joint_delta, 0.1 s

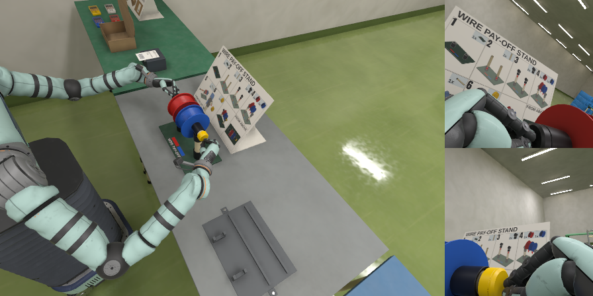R joints 18 54 6 96 115 -41 16, 566 -335 180, 37 82 -44, 89 -18 43, 0, tips 13 32 105, 18 42 105, 3 43 106. L joints 56 17 -22 72 99 -48 48, 620 -56 180, -19 -97 -18, -98 19 0, 0, tips 10 -36 102, 19 -40 105, 3 -42 106. Torso joints 238. Base. Camera 208 -742 833, 46 42 -78, 75 -66 9

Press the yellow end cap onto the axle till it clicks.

R503500496501495503503500t500504499i500498500m500499499 L500500500500499500500500t500500500i499500500m500502499
